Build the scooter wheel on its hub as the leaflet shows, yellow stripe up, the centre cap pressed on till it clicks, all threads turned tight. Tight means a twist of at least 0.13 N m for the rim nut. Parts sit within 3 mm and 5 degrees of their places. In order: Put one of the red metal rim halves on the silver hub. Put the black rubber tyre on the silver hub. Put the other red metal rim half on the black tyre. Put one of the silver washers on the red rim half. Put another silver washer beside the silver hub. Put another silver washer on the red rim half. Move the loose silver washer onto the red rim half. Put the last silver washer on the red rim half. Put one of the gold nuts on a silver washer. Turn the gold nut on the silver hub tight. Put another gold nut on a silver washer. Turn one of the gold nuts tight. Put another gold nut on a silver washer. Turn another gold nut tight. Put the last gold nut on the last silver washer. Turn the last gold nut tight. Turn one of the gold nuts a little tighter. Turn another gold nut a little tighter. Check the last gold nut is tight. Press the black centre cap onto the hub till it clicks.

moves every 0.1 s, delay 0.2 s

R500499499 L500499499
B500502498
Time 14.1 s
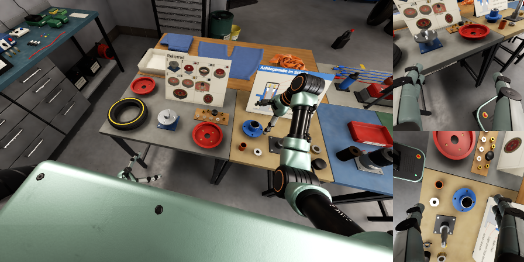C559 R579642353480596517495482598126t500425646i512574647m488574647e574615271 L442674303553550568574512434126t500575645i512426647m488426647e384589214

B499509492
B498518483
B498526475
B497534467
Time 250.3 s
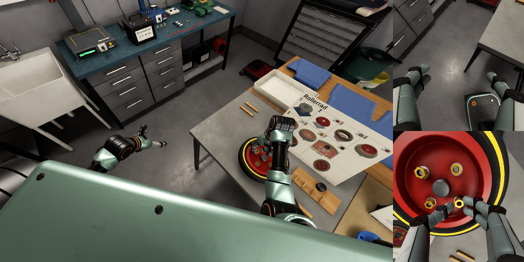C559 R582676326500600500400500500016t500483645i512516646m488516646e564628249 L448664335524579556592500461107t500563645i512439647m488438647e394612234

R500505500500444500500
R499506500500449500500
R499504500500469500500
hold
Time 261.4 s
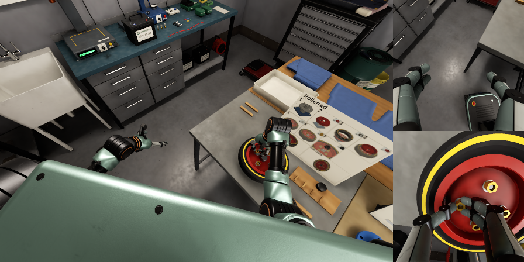C559 R581680327500600500574500433006t500489645i512512646m488511646e563628249 L448664335524579556592500461107t500563645i512439647m488438647e394612234

R501499499500514500500
Rt500507497i500496498m500495498
hold
Rt500506498i500496499m500496499
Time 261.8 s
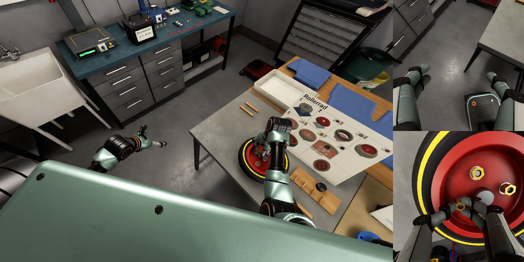C559 R581680327500600500539500408006t500489645i512512646m488511646e564628250 L448664335524579556592500461107t500563645i512439647m488438647e394612234

Rt500502499i500498499m500498499
R500499499500499500500t500499500i500500501m500501500
R500499499500497500500t500498500i500502500m500502500
R500499499501494500500t500497500i500503500m500503500
R500497498501478500500
R500494498500458500500
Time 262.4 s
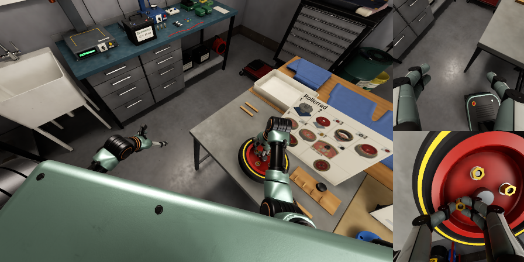C559 R581680327500600499541500409009t500487645i512514647m488512646e564628250 L448664335524579556592500461107t500563645i512439647m488438647e394612234

R500493498500447500500
R500494498500446500500i500499500
R499496498500444500500
R499498497500444500500t500499500m500501500
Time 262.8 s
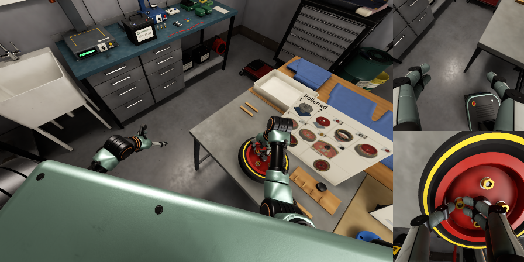C559 R581678327500600500588500452014t500485645i512516646m488515646e563628249 L448664335524579556592500461107t500563645i512439647m488438647e394612234

R500499497500445500500i500501500
R501499497500444500500i500501500
R502499498500445500500t500499500m500501500
R502500498500445500500
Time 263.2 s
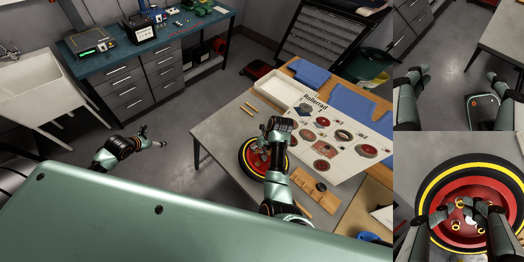C559 R580677326500600500597500524014t500484645i512515646m488515646e563628249 L448664335524579556592500461107t500563645i512439647m488438647e394612234

R502500498500445500500
R501499498500445500500
R501499499500445500500
R502499499500445500500
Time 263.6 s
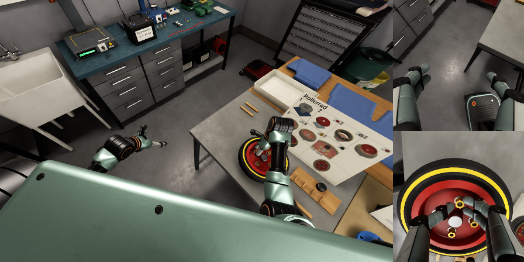C559 R581677326500600500547500588016t500483645i512516646m488516646e564628248 L448664335524579556592500461107t500563645i512439647m488438647e394612234

R502499499500446500500
R502499499500446500500
R502499500500445500500
R501499500500445500500
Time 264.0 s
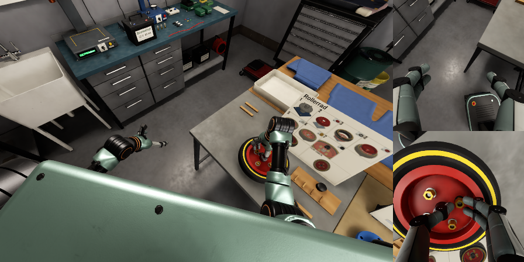C559 R582677325500600500466500594016t500483645i512516646m488516646e564628248 L448664335524579556592500461107t500563645i512439647m488438647e394612234

R501499500500445500500
R501499500500446500500
R501500500500445500500
R500501500500446500500
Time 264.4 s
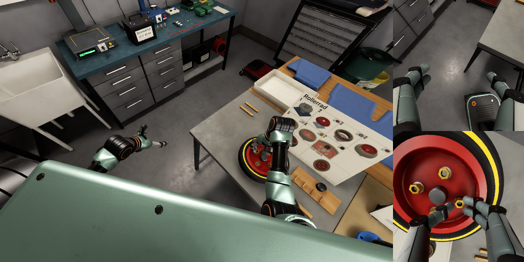C559 R582677326500600500407500537016t500483645i512516646m488516646e565628249 L448664335524579556592500461107t500563645i512439647m488438647e394612234

R500502500500445500500
R499504500500444500500
R499506500500446500500
R500505500500459500500
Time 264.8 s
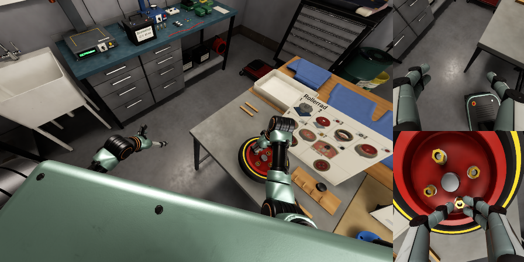C559 R582678326500600500411500455016t500483645i512516646m488516646e565628249 L448664335524579556592500461107t500563645i512439647m488438647e394612234

R500502500501483500500
R500499499501496500500
hold
hold
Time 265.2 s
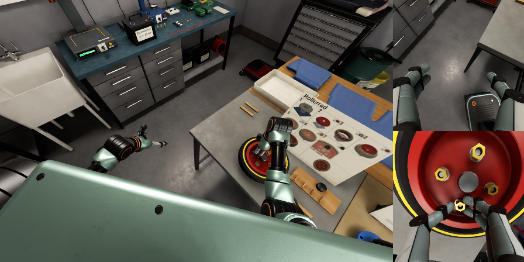C559 R582680327500600500449500414016t500483645i512516646m488516646e564628249 L448664335524579556592500461107t500563645i512439647m488438647e394612234

R500500499500501500500t500504500i500496500m500495500
hold
R501499499500502500500t500504500i500495500
R501499499500505500500t500504500i500501500m500495500
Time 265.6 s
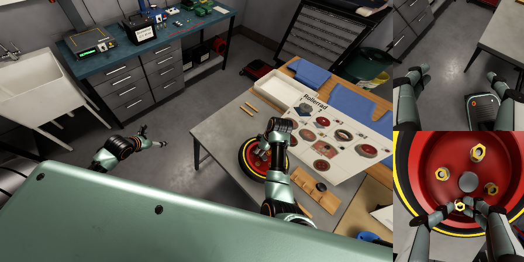C559 R582680327500600500449500414015t500484645i512516646m488515646e564628249 L448664335524579556592500461107t500563645i512439647m488438647e394612234

R501499499500519500500t500499500m500494500
R501499498500539500500t500499500
R501499498500552500500m500493499
R502500498500554500500t500506498i500496499m500497498
